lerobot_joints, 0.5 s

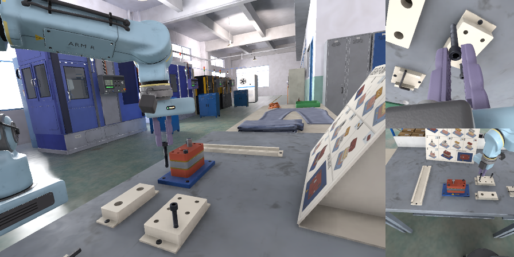R joints -60 -60 -98 93 -89 97 -101, 177 -522 140, 0 -1 -100, 65 -76 1, 11. Torso joints 500. Camera -171 -785 237, 87 46 -18, 45 -89 -8
{"j1.pos": -60.1, "j2.pos": -59.6, "j3.pos": -98.3, "j4.pos": 93.2, "j5.pos": -89.4, "j6.pos": 96.9, "j7.pos": -101.0, "grip.pos": 16, "t1.pos": 499.9}

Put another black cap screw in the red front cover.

{"j1.pos": -67.6, "j2.pos": -58.8, "j3.pos": -96.4, "j4.pos": 94.0, "j5.pos": -88.5, "j6.pos": 97.9, "j7.pos": -144.0, "grip.pos": 0, "t1.pos": 500.6}
